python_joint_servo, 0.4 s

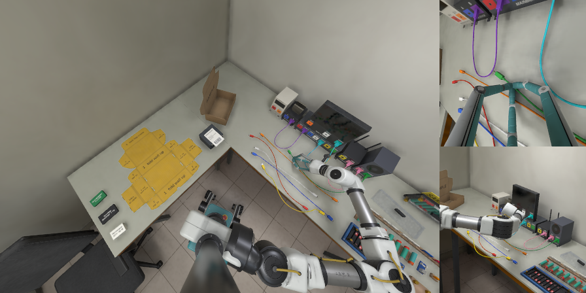R joints 100 78 -106 96 -66 46 -44, 618 -309 13, 39 45 -80, -53 -61 -59, 0, tips 0 -4 201, 5 1 200, -5 1 201. Torso joints 234. Base. Camera 160 14 931, 34 16 -93, 42 -91 -1
arm.servo_j([1.745, 1.353, -1.852, 1.670, -1.160, 0.795, -0.760])
arm.gripper.move(0.000)
arm.move_thumb(0.000, -0.004, 0.201)
arm.move_index(0.005, 0.001, 0.200)
arm.move_middle(-0.005, 0.001, 0.201)
torso.move(0.234)
base.move(0.000, 0.000, 0.000)

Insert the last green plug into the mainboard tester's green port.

arm.servo_j([1.759, 1.443, -1.859, 1.763, -1.315, 0.716, -0.500])
arm.gripper.move(0.017)
arm.move_thumb(0.000, 0.010, 0.194)
arm.move_index(-0.012, -0.006, 0.192)
arm.move_middle(0.012, -0.008, 0.192)
